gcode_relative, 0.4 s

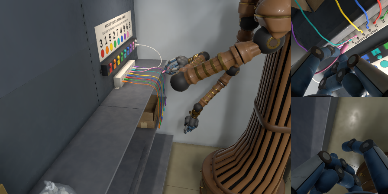R 442 -325 381, 30 -2 -95, -82 50 -27, 0, tips 0 28 137, 20 1 179, 0 -25 92, -20 0 178. L 609 -180 1038, 91 -8 -40, 4 99 -10, 0, tips 0 -29 135, 11 0 178, 0 27 88, -9 0 177. Base. Camera 379 1309 1641, 23 -85 -48, -97 -23 -5

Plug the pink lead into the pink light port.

T2 G91 G1 X10.4 Y-8.0 Z36.9 A13.7 B1.0 C-8.5 S0.0
